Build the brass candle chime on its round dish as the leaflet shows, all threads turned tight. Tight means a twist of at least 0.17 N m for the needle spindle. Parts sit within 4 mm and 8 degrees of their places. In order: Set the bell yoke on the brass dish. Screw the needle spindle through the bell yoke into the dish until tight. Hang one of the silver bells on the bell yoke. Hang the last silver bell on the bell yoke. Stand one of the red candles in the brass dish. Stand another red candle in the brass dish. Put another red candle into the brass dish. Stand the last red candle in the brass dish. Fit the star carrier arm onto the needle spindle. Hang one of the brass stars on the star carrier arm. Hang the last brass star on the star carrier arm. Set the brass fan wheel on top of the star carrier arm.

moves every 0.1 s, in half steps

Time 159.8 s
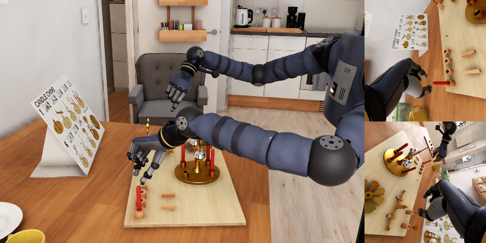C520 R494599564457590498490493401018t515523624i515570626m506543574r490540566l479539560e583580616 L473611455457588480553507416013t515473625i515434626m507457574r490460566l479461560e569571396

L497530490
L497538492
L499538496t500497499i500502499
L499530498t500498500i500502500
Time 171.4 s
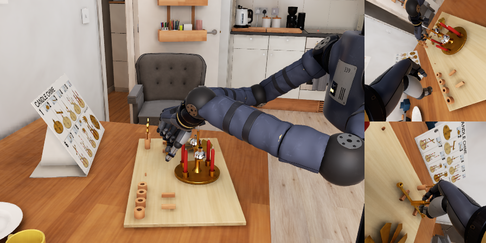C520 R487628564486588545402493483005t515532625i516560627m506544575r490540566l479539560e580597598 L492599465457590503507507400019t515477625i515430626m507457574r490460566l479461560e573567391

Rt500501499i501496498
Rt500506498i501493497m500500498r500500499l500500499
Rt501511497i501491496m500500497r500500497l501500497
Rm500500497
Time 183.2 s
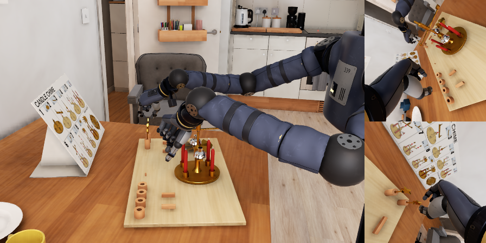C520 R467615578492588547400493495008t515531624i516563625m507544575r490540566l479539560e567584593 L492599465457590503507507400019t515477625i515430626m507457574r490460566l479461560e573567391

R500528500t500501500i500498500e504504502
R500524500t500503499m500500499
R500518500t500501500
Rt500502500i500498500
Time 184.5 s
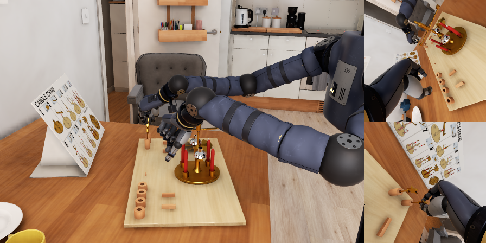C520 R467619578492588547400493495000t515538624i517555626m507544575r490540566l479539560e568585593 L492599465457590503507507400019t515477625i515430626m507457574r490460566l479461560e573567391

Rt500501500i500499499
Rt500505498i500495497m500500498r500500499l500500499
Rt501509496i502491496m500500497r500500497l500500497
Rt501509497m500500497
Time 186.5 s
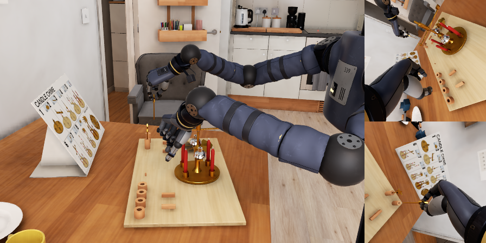C520 R476591571478588542406493466000t515539624i516554625m507545562r490543556l478541550e569578602 L492599465457590503507507400019t515477625i515430626m507457574r490460566l479461560e573567391

R552446453499462498500
R555454454499462498500e514484529
R555458454499462498500
R554462452499462498500
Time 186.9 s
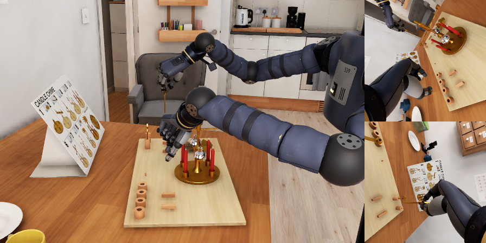C520 R487581561467588534420493441000t515539624i516554625m507545562r490543556l478541550e572575608 L492599465457590503507507400019t515477625i515430626m507457574r490460566l479461560e573567391

R556466451499462498500
R556470451500462500500
R556472451500462500500
R556472451499462498500
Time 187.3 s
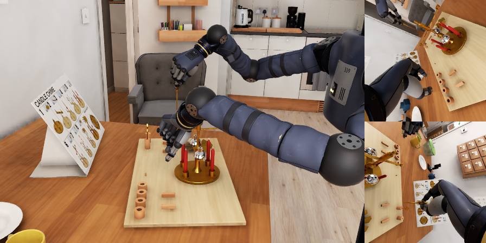C520 R498574550458588524440493421000t515539624i516554625m507545562r490543556l478541550e574574610 L492599465457590503507507400019t515477625i515430626m507457574r490460566l479461560e573567391

R556476451499462498500
R557478450499462498500
R558480447500462497500
R558482447500462497500
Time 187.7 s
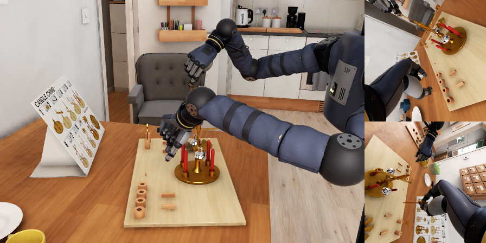C520 R511569538454588512464494407000t515539624i516554625m507545562r490543556l478541550e574573611 L492599465457590503507507400019t515477625i515430626m507457574r490460566l479461560e573567391

R559484446499462498500
R562486443500462500500
R566490441500462500500
R567496440499464498500
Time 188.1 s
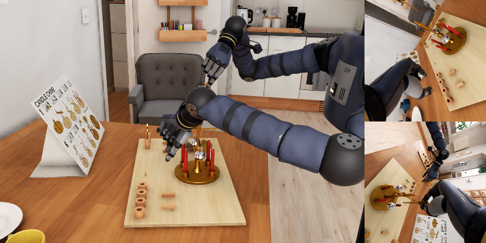C520 R524567525452588498492494401000t515539624i516554625m507545562r490543556l478541550e572573608 L492599465457590503507507400019t515477625i515430626m507457574r490460566l479461560e573567391

R564510442499466498500
R554522449500470500500
R534530469500478500500
R513532490499490498500
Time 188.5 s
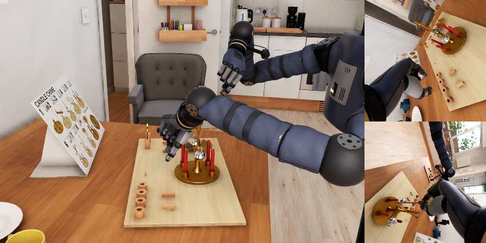C520 R534572516454588489511494401000t515539624i516554625m507545562r490543556l478541550e570576605 L492599465457590503507507400019t515477625i515430626m507457574r490460566l479461560e573567391

R502520499499496498500
hold
R500500500
hold
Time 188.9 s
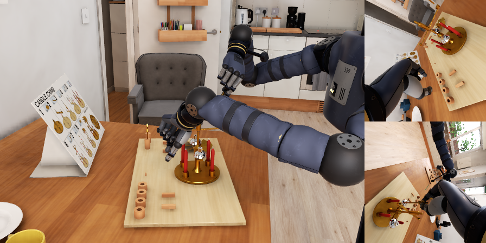C520 R534574516454588489512493401000t515539624i516554625m507545562r490543556l478541550e572578605 L492599465457590503507507400019t515477625i515430626m507457574r490460566l479461560e573567391

hold
R499502506
R499504508502498499500
R499508506
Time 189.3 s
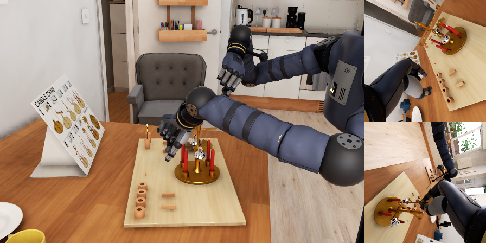C520 R534574517455588489513494401000t515539624i516554625m507545562r490543556l478541550e572578606 L492599465457590503507507400019t515477625i515430626m507457574r490460566l479461560e573567391

R500510503
R500512500
R502510499
R502510499
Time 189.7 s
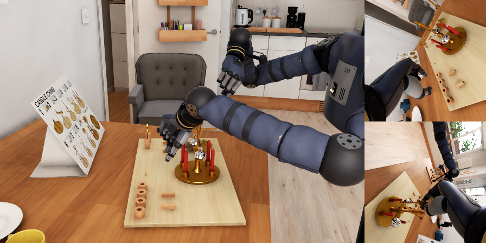C520 R534577517455588489513494401000t515539624i516554625m507545562r490543556l478541550e573579606 L492599465457590503507507400019t515477625i515430626m507457574r490460566l479461560e573567391

R500508500
R500508500
R500508500
R501508502
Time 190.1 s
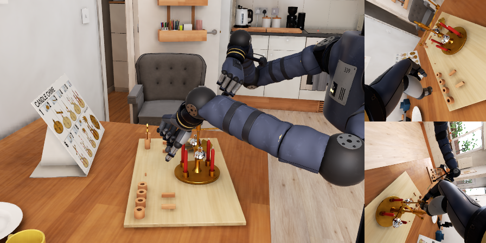C520 R534579517455588489513494401000t515539624i516554625m507545562r490543556l478541550e574580606 L492599465457590503507507400019t515477625i515430626m507457574r490460566l479461560e573567391

R501510502
R500510500
R500510500
R500512500
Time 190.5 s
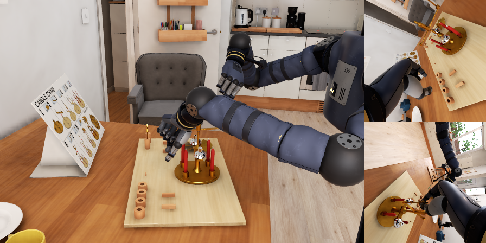C520 R534581517455588489513494401000t515539624i516554625m507545562r490543556l478541550e575582607 L492599465457590503507507400019t515477625i515430626m507457574r490460566l479461560e573567391

R502512499
R502512499
R500512500500502500500
R500510500
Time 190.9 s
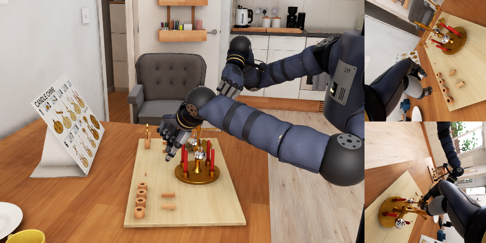C520 R534584517455589489512494401000t515539624i516554625m507545562r490543556l478541550e576583607 L492599465457590503507507400019t515477625i515430626m507457574r490460566l479461560e573567391

R500510500
R502510499
R502510499
R500512500
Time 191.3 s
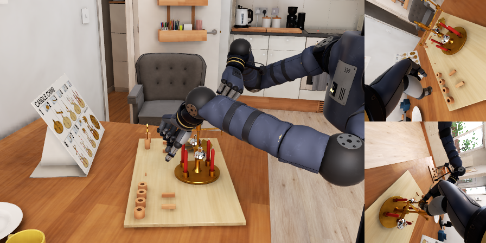C520 R534586517455588489512494401000t515539624i516554625m507545562r490543556l478541550e577584607 L492599465457590503507507400019t515477625i515430626m507457574r490460566l479461560e573567391

R500512500
R500510500
R500510500
R502512499
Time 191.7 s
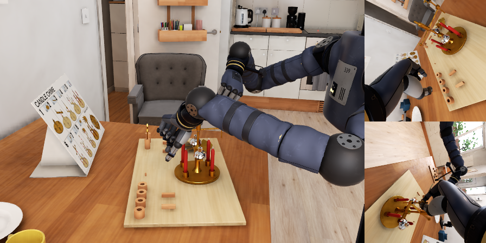C520 R534588517455588489512494401000t515539624i516554625m507545562r490543556l478541550e578585608 L492599465457590503507507400019t515477625i515430626m507457574r490460566l479461560e573567391

R502512499
R500512500
R500510500
R500510500500502500500
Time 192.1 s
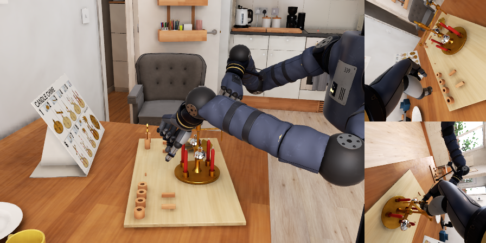C520 R534591517455588489512494401000t515539624i516554625m507545562r490543556l478541550e579587608 L492599465457590503507507400019t515477625i515430626m507457574r490460566l479461560e573567391

R501512502t500509497i501493498
R503512500
R502510499
R500510500
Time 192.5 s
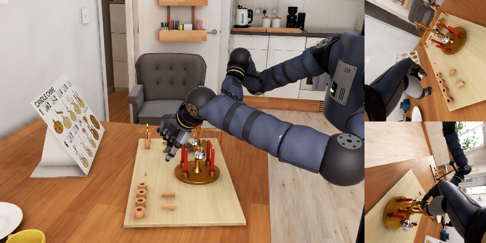C520 R534593517455589489511494401000t515540624i516554625m507545562r490543556l478541550e580588608 L492599465457590503507507400019t515477625i515430626m507457574r490460566l479461560e573567391

R500510500
R500508500
R500506500
R500504500
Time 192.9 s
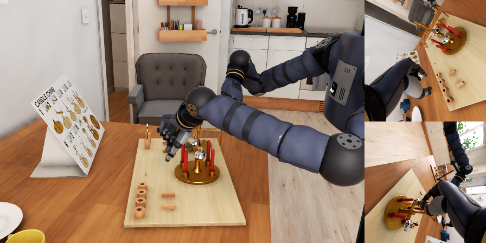C520 R534595517455588489511494401000t514540624i516554625m507545562r490543556l478541550e581589609 L492599465457590503507507400019t515477625i515430626m507457574r490460566l479461560e573567391

R500502500
hold
hold
Rt501505498i501495498
Rt500501500i500499500
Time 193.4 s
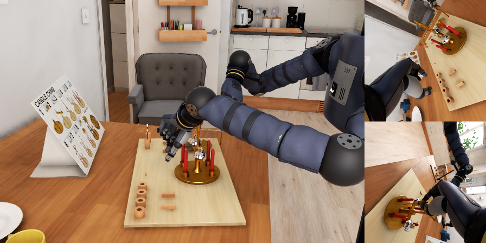C520 R534595517455589489511494401000t515540624i516554625m507545562r490543556l478541550e581589609 L492599465457590503507507400019t515477625i515430626m507457574r490460566l479461560e573567391

Rt500499500i500501500
Rt500498500i500502500
Rt500497500i499504500
Rt500495500i499506500m500500502r500499501l500499501
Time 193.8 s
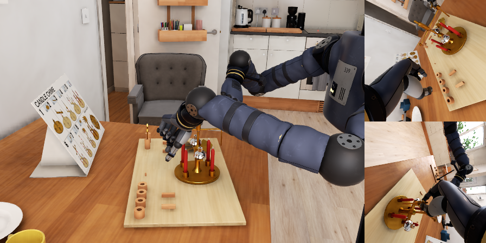C520 R534595517455589489511494401000t514537624i516557625m507545562r490543556l478541550e581589609 L492599465457590503507507400019t515477625i515430626m507457574r490460566l479461560e573567391

Rt500495500m500497504r500499502l501497503
Rm500499505r500498506l500499504
Rt501498501m499499507r500499504l501499503
Rm499500506r500499507l501500505
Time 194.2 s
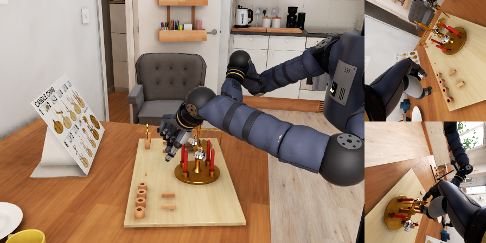C520 R534595517455589489511494401005t514532624i515562626m507544568r490541560l478539554e581589609 L492599465457590503507507400019t515477625i515430626m507457574r490460566l479461560e573567391

Rt501499500m500500505r500499505
Rr500499503l500500503
Rm500500502r500500501l500500502
Rr500500501
R500494500
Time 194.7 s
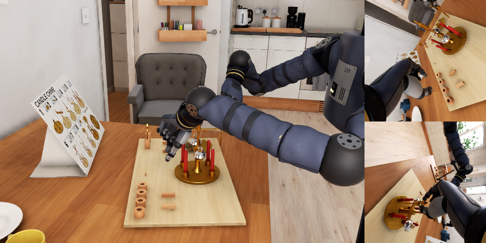C520 R534595517455589489511494401006t515531624i515562626m506543574r490540566l479539559e581589609 L492599465457590503507507400019t515477625i515430626m507457574r490460566l479461560e573567391

R500476500
R497458502500504500500
R490446507500514500500
R476448515500524500500
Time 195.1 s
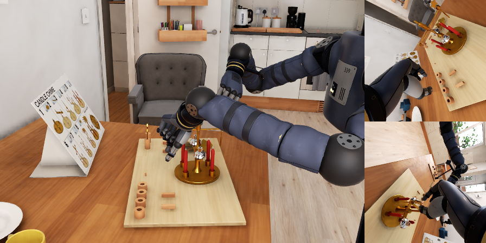C520 R533587518454589492506494400006t515531624i515562626m506543574r490540566l479539559e578585608 L492599465457590503507507400019t515477625i515430626m507457574r490460566l479461560e573567391

R456462528500530500500
R442480539500534500500t500499500i500501500
R438492544501536502500
R440498543501536502500
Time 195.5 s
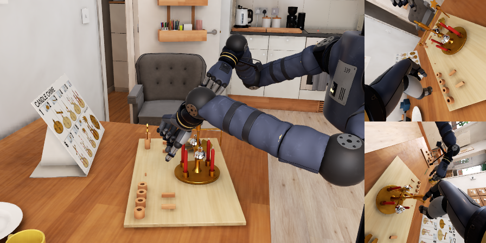C520 R522582525454589503482494402007t515531624i515563626m506543574r490540566l479539559e576581608 L492599465457590503507507400019t515477625i515430626m507457574r490460566l479461560e573567391

R440500540500538500500
R442504539498538501500
R445506536500536503500
R445508536501536502500
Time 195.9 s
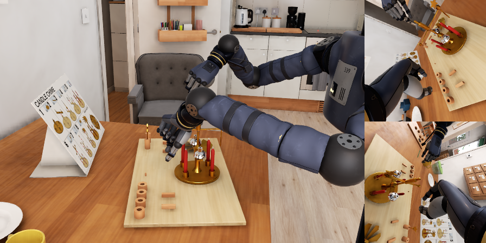C520 R509583534456588515456493411007t515530624i515563626m506543574r490540566l479539559e575581608 L492599465457590503507507400019t515477625i515430626m507457574r490460566l479461560e573567391

R446508535501536502500
R446510535500536500500
R446512535500536500500
R446514535501536502500
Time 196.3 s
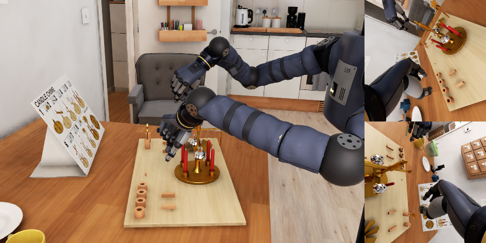C520 R498585543462589526433494426007t515530624i515563626m506543574r490540566l479539559e573580605 L492599465457590503507507400019t515477625i515430626m507457574r490460566l479461560e573567391

R446516535501536502500
R446516535501536502500
R446520535501536502500
R446524535501536502500
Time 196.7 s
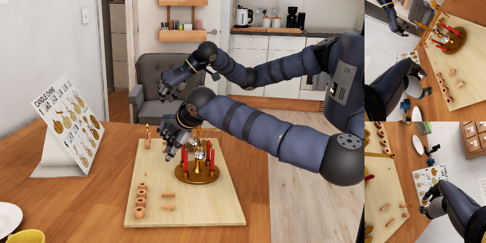C520 R486589551470588536416494446007t515530624i515563626m506543574r490540566l479539559e569581600 L492599465457590503507507400019t515477625i515430626m507457574r490460566l479461560e573567391

R446526535500536500500
R445530536500536500500
R445538536501538502500
R450548533501536502500
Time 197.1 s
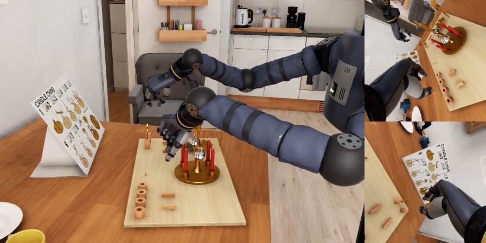C520 R475596559482588543404494472007t515530624i515563626m506543574r490540566l479539559e565581593 L492599465457590503507507400019t515477625i515430626m507457574r490460566l479461560e573567391

R456558528501534502500
R466562521500530503500
R482558509500522503500
R494544502500512500500
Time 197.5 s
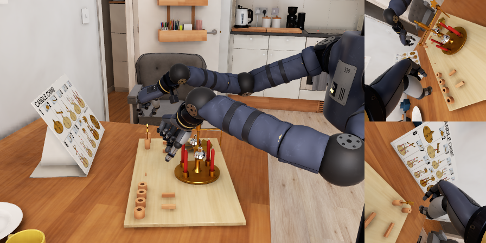C520 R468608564491588546400493493007t515530624i515563626m506543574r490540566l479539559e563583585 L492599465457590503507507400019t515477625i515430626m507457574r490460566l479461560e573567391

R500522500
hold
hold
hold
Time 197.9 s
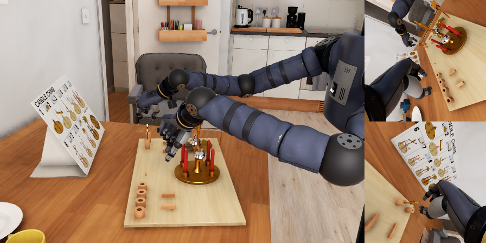C520 R468611564492588546400493495007t515530624i515563626m506543574r490540566l479539559e563584584 L492599465457590503507507400019t515477625i515430626m507457574r490460566l479461560e573567391

R502514499
R502526499501500502500
R500532500
R500530500i500499500
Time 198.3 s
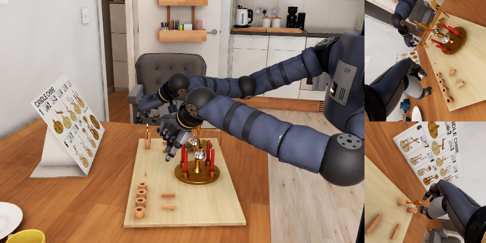C520 R468615564491588547400493495007t515530624i515563626m506543574r490540566l479539559e564586584 L492599465457590503507507400019t515477625i515430626m507457574r490460566l479461560e573567391

R500524500t500504499i500495499r500500499l500500499
R502518499t500502500i500499500r499500500l501500500
Rt500503500i500497499r500500499
Rt500500501i500501501r500500501l500500501
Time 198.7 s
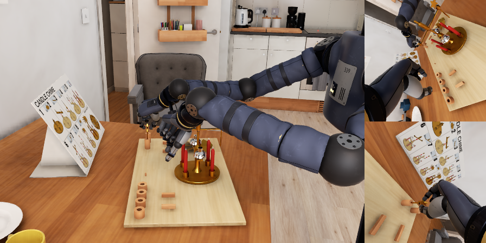C520 R468619563491588547400493495004t515533624i516560625m506543574r490540566l479539559e565587584 L492599465457590503507507400019t515477625i515430626m507457574r490460566l479461560e573567391

Ri500501500
Rt500504500i501496500
Rt500505500
Rt500505500i500496500
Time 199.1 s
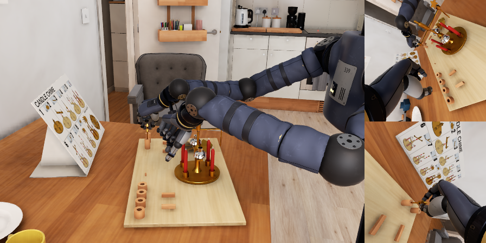C520 R468619563491588547400493495000t515537624i516557625m506543574r490540566l479539560e565587584 L492599465457590503507507400019t515477625i515430626m507457574r490460566l479461560e573567391

Rt500504500i500496500
Rt500504500i500496500
Rt500502500i500497500
Rt500505498i501496498r500500499l500500499
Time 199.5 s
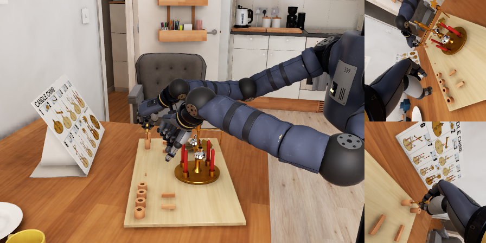C520 R468619563491588547400493495000t515539625i516555626m506543574r490540566l478539560e565587584 L492599465457590503507507400019t515477625i515430626m507457574r490460566l479461560e573567391

Rt501509496i502492496m500500497r500500497l501500497
Rt501510496i502491496
Rm500500497r500500497l501501497
R500500500m500500497r500500497l501500497
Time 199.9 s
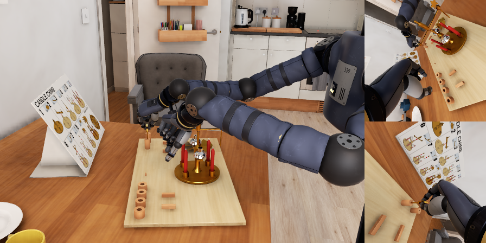C520 R468619564491588547400493495000t515540624i517554625m506543571r490540563l479540556e565587584 L492599465457590503507507400019t515477625i515430626m507457574r490460566l479461560e573567391

Rm500500497r500500497l500500498
R500500500m500500497r500500497l500500498
R500488500
R500468500m500500497r500501497l500501498
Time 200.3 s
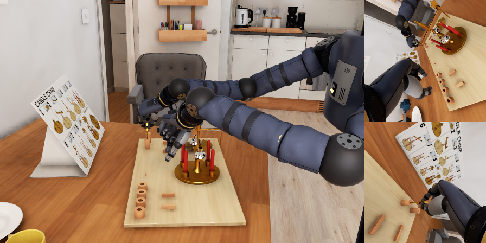C520 R468618564491588547400493495000t515540624i517554625m506544567r490540560l479540554e565587584 L492599465457590503507507400019t515477625i515430626m507457574r490460566l479461560e573567391

R500452500500498500500
R502448499500496500500m500500497r500501498l500501498
R502446499500490500500e494474519
R505442496500480500500e499476528
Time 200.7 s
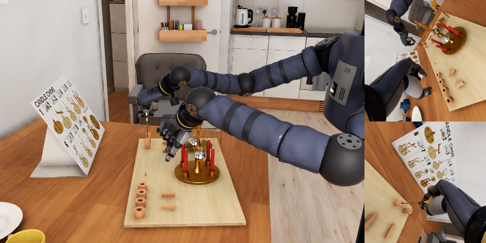C520 R468606563488588546401493489000t515540624i517554625m506544564r490541557l478541552e563583586 L492599465457590503507507400019t515477625i515430626m507457574r490460566l479461560e573567391

R510438490500470500500t501509497m500501499r500501499l500501499
R516436481499464498500
R518434474500462500500
R518438471500460500500r499501499
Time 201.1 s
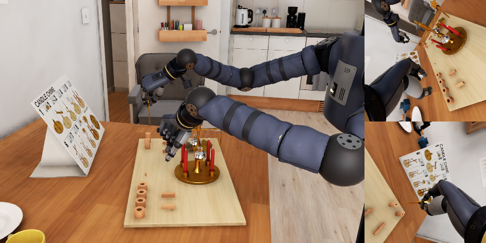C520 R470594559478588543406493467000t515540624i517554625m506545563r490542556l478542551e564579592 L492599465457590503507507400019t515477625i515430626m507457574r490460566l479461560e573567391

R520446467500460500500 L500500500
R522452466499462498500
R524454462499462498500
R523458460500462500500
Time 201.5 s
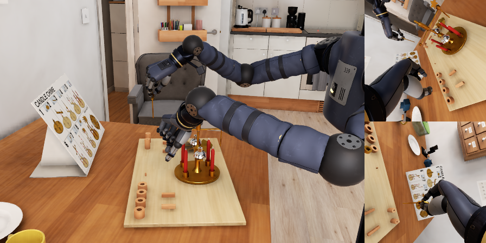C520 R475582550466588533422493438000t515540624i517554625m506545563r490543556l478542551e564576596 L492599465457590503507507400019t515477625i515430626m507457574r490460566l479461560e573567391

R524462459500460500500
R524464459499460498500
R526466458499462498500
R526470455500462500500
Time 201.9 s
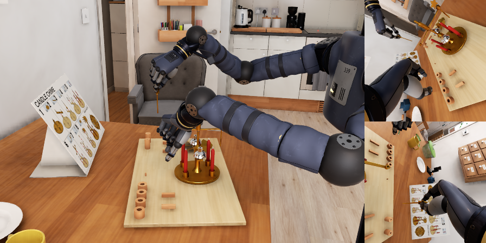C520 R480575541458588522443493418000t515540624i517554625m506545563r490543556l478542551e564573596 L492599465457590503507507400019t515477625i515430626m507457574r490460566l479461560e573567391

R527472452500462500500
R527474452499460498500
R528476451499460498500
R530480450500462500500t502509497r500501500
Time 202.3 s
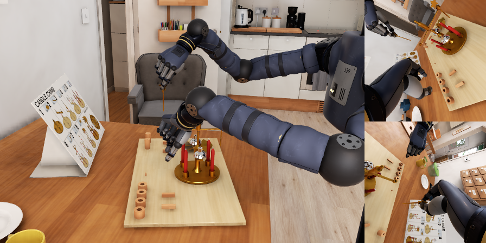C520 R486569530453588509470493405000t515540624i517554625m506545563r490543556l478542551e562571594 L492599465457590503507507400019t515477625i515430626m507457574r490460566l479461560e573567391

R529482446500462500500
R530486443499462498500
R533496440499462498500
R533510440500462500500
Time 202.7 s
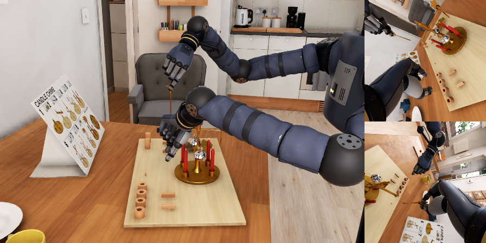C520 R493567517453588495498493400000t516540624i517554625m506545563r490543556l478542551e559570589 L492599465457590503507507400019t515477625i515430626m507457574r490460566l479461560e573567391

R525524454500468500500
R513534478500480500500
R504530495499490498500
R501516502
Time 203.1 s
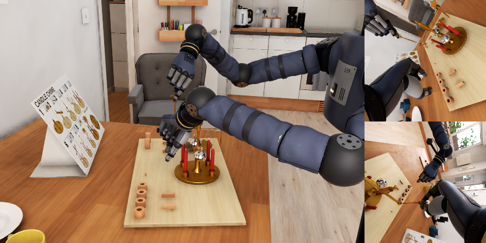C520 R495574512454588489511493401000t516540624i517554625m506545563r490543556l478542551e559573587 L492599465457590503507507400019t515477625i515430626m507457574r490460566l479461560e573567391

hold
hold
hold
R500500500500500503500
R500504500499498506500
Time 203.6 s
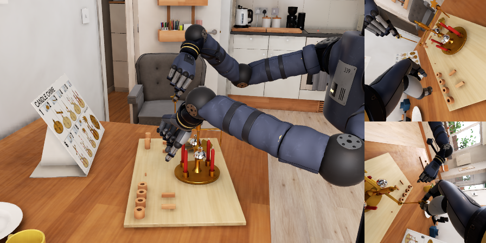C520 R496574512454588488511493401000t516540624i517554625m506545563r490543556l478542551e560574587 L492599465457590503507507400019t515477625i515430626m507457574r490460566l479461560e573567391

R500508500498498504500
R500510500
R499510498
R500508500
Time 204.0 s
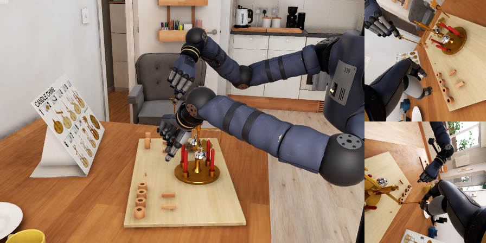C520 R495576512452587487512492401000t516540624i517554625m506545563r490543556l478542551e560576587 L492599465457590503507507400019t515477625i515430626m507457574r490460566l479461560e573567391

R500508500
R500506500
R500506500
R502508499
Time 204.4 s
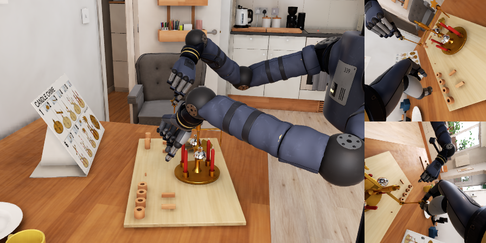C520 R495577512452587487512492401000t516540624i517554625m506545563r490543556l478542551e561577587 L492599465457590503507507400019t515477625i515430626m507457574r490460566l479461560e573567391

R500510500
R500510500
R501510502
R501510502
